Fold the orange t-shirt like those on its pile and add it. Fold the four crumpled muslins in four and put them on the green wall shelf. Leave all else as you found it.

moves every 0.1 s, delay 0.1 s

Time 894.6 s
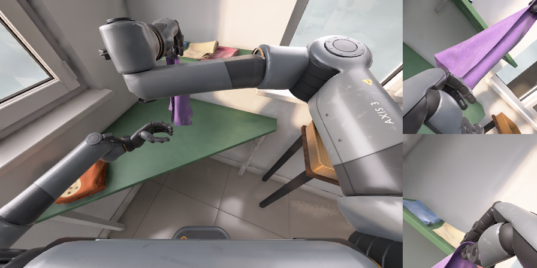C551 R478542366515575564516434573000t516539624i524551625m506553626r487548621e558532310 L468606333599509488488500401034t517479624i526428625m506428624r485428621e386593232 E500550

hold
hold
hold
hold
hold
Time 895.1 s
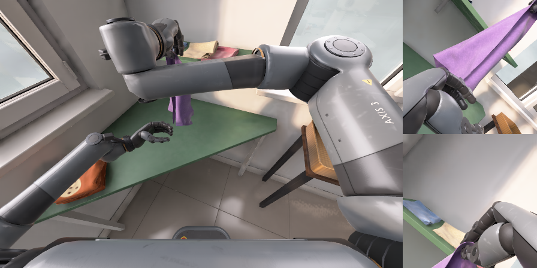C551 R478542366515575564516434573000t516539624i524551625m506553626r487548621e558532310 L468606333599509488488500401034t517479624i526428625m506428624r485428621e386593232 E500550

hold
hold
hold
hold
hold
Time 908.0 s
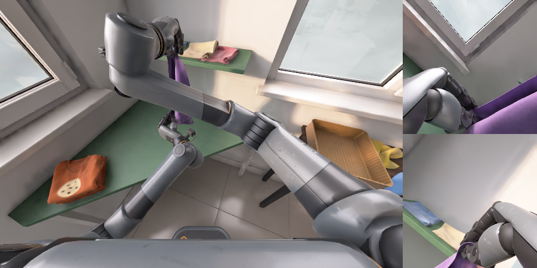C551 R478541366514575564517434574000t516539624i524551625m506553626r487548621e543572307 L466604356503503600600506497000t515460624i524447626m506449625r487453621e430624246 E500550

R501500498500500501500 L495498501501514501500
L495498501501514501500
R502500498500500501500 L495498501501514501500
R502500498 L495498502501514501500
R502500498500500501500 L494498502501513501500
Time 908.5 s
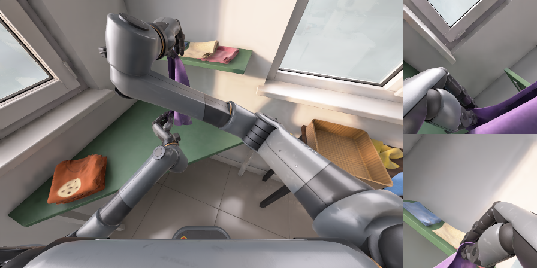C551 R479541365513576564517434574000t516540624i524551625m506553626r487548621e543573307 L465603357528501596596507472000t515459624i524447626m506448625r487453621e416619241 E500550

R503499498500499501500 L494498502501513501500
R503499498500499502500 L494498501501513502500t506469486
R503499497 L494498501501512503500
R503499497501500501500 L493498502501512502500
R504500498501500501500 L493498503501512503500
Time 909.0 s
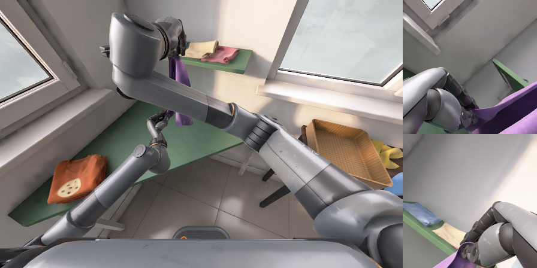C551 R480541364510575565518434573000t516539624i524551625m506553626r487548621e545574307 L463602358550500587586511450000t515459624i524447626m506448625r487453621e402611239 E500550

R504500498500499502500 L493498503501512503500
R504499497500499502500 L494497503501512503500
R503499496 L494497502502511504500
R503499496501500502500 L493497502502510504500
R504499497 L493497502502510505500
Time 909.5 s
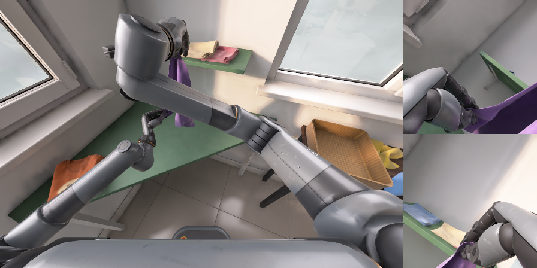C551 R482541362507575566519434573000t516539624i524551625m506553626r487548621e547576307 L460600359567502574573518434000t514458624i524447626m506447626r487453621e392601238 E500550

R504500497500500502500 L493496503502510505500
R505501497500499502500 L493496503502510505500
R506501496501499502500 L492496503501510506500
R507501496501499503500 L491495503501511506500
R507501495501499503500 L490493503500511506500
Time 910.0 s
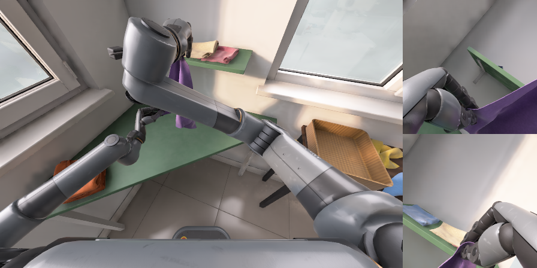C551 R485541361503574567521434572000t516539624i524551625m506553626r487548621e549579306 L457598360580508560556527422000t514458624i524447626m506447626r487453621e385592239 E500550

R507502495501500503500 L489493503500511507500
R507503495502500503500 L490492503500511508500
R508504494502499503500 L490492503500511508500
R508504494502499503500 L490492504500511508500
R508504494502500504500 L491491504500511508500
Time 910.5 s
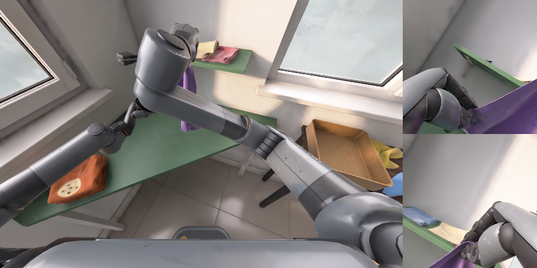C551 R489543358498572569523433571000t516539624i524550625m506553626r487548621e554583304 L452594361589520542534533412000t514458624i524447626m506447626r487453621e381583240 E500550

R507504494502500504500 L491491504500511508500
R506505494501499504500 L491492504500511508500
R506504493502499503500 L492492504500510508500
R506504493502500503500 L494492504500510508500
R505504492502500504500 L495492505501510507500
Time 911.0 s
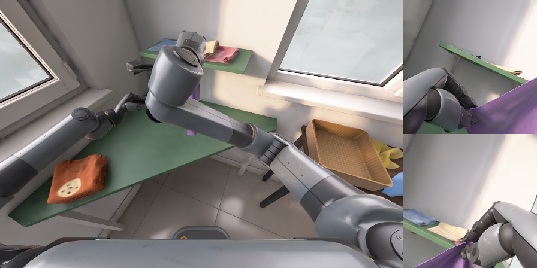C551 R492545354492569572527432568000t516539624i524550625m506553626r487548621e558588302 L447590362591533524511536407000t514458624i524447626m506446626r487453621e380579244 E500550

R504505492502499504500 L496493505501510507500
R503504491502499503500e508506496 L496494505502509508500
R502505491502500503500e507505496 L497493505503508508500
R502506489502500503500e507507495 L497493506504507508500
R503507488502499504500 L497492507504507509500
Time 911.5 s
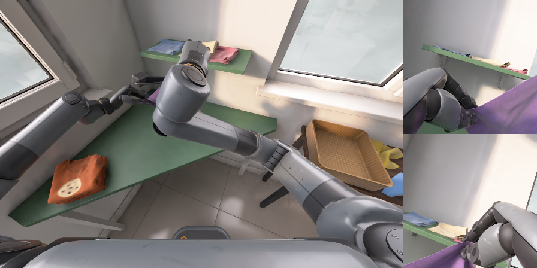C551 R493549350487566574530431566000t516539624i524550625m506553626r487548621e561593299 L445587365588545511490540409000t514457623i524447626m506446626r487453621e381579252 E500550

R503508487502499504500 L497491508505506509500
R503510487502499503500 L498491509507505510500
R502511486503499503500 L499491508508505510500
R501512486503500504500 L499491508508505510500
R500513485502500504500 L499491508508505510500
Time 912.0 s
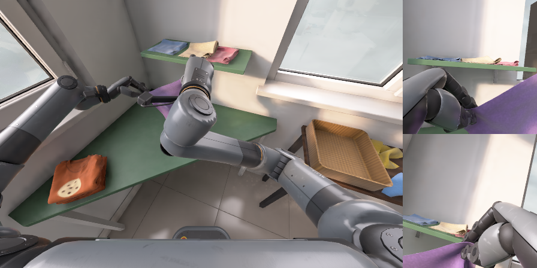C551 R494554343482561577534430563000t516539624i524550625m506553626r487548621e565599294 L444583369580560508473548416000t514457623i524447626m506446626r487453621e383577259 E500550

R499514486502500503500 L500491508508504510500
R499515486502500503500 L501492507509504510500
R499515486502500503500 L502493506509505510500e502493511
R498514487502500503500e501513488 L503494505509505509500
R497514488502501503500e496517483 L503495505508505509500
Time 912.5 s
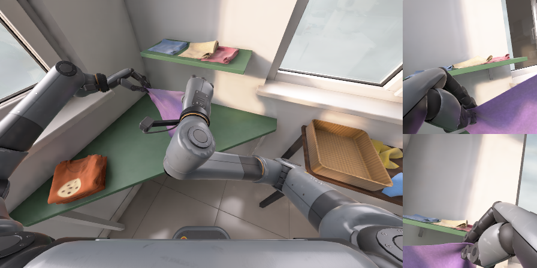C551 R493562336478556580538429560000t516539624i524550625m506552626r487548621e568604288 L445579373569572512457554428000t513457623i524447626m506446626r487453621e384574265 E500550

R495514487502503502500e491520480 L504497505508505508500
R494515487502504502500e488520478 L506498505509505508500
R492516486502505502500e485518479 L508499506509505507500
R490516485503507502500 L510499506509506507500
R488517483503509502500 L512500507509506507500
